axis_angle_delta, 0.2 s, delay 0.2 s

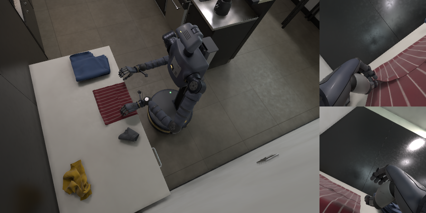R 478 -204 853, 90 26 -35, 37 0 93, 44, tips 15 17 124, 21 77 125, 4 76 125, -13 77 122, -28 79 109. L 575 78 814, 65 0 -76, -76 0 -65, 1, tips 15 -40 124, 21 -56 126, 4 -55 125, -13 -56 122, -28 -58 110. Base. Camera 682 687 2252, -26 -34 -90, -91 39 11

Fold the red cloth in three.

right position: 0.0 0.0 0.0; gripper: 4.5; thumb: 0.0 0.1 0.0; index: 0.0 0.0 0.0; middle: 0.0 0.0 0.0; ring: 0.0 0.0 0.0; little: 0.0 0.0 0.0
left position: -0.6 0.4 0.3; rotation: -0.12 -0.99 0.00 2.3; gripper: 2.0; thumb: 0.0 1.1 0.0; index: 0.0 -0.9 -0.1; middle: 0.1 -1.1 0.0; ring: 0.0 -1.0 -0.1; little: 0.0 -1.1 -0.1
